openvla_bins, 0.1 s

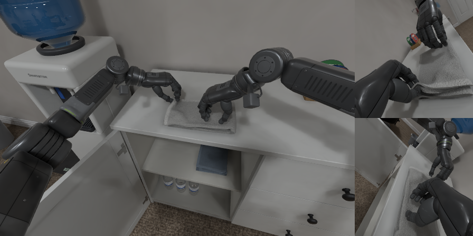R 115 2 531, 7 68 73, -90 -26 34, 30, tips 15 24 124, 21 69 125, 4 69 125, -13 70 121, -28 72 109. L -12 -72 640, 48 60 64, -87 43 24, 6, tips 15 -36 125, 21 -58 125, 4 -56 125, -13 -55 122, -28 -55 110. Camera 790, -6 -73 -68

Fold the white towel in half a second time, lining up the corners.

128 128 128 128 128 128 80 128 128 128 128 128 128 128 128 128 128 128 128 128 128 128 128 128 128 127 126 131 0 128 127 128 128 129 128 128 129 128 128 129 128 128 129 128
